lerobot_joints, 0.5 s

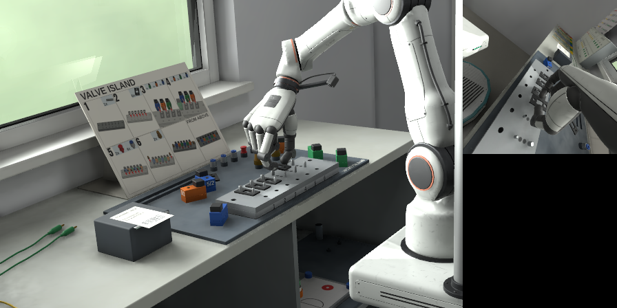R joints 21 13 105 7 94 -152, 506 -42 58, 1 1 -100, 0 100 1, 10, tips 25 44 154, 25 87 156, 9 64 89, -14 61 80, -31 59 73. Torso joints 403. Base. Camera -564 1422 656, 61 -74 -29, -78 -62 -8
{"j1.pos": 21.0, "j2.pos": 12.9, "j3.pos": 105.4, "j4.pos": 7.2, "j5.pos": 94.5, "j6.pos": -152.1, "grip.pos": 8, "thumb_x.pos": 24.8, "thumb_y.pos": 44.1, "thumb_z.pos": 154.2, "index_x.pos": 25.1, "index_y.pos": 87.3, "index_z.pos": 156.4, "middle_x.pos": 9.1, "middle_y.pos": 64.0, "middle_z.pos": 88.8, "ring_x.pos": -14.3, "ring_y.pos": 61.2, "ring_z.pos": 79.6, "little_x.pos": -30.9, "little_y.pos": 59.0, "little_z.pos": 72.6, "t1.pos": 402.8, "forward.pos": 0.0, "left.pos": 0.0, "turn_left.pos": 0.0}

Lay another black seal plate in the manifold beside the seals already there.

{"j1.pos": 20.8, "j2.pos": 15.5, "j3.pos": 103.4, "j4.pos": 5.6, "j5.pos": 96.9, "j6.pos": -150.4, "grip.pos": 0, "thumb_x.pos": 25.2, "thumb_y.pos": 49.4, "thumb_z.pos": 152.1, "index_x.pos": 25.9, "index_y.pos": 82.0, "index_z.pos": 153.8, "middle_x.pos": 9.2, "middle_y.pos": 63.2, "middle_z.pos": 89.5, "ring_x.pos": -14.7, "ring_y.pos": 61.0, "ring_z.pos": 79.5, "little_x.pos": -30.2, "little_y.pos": 58.8, "little_z.pos": 73.2, "t1.pos": 402.7, "forward.pos": 0.0, "left.pos": -0.1, "turn_left.pos": 0.0}
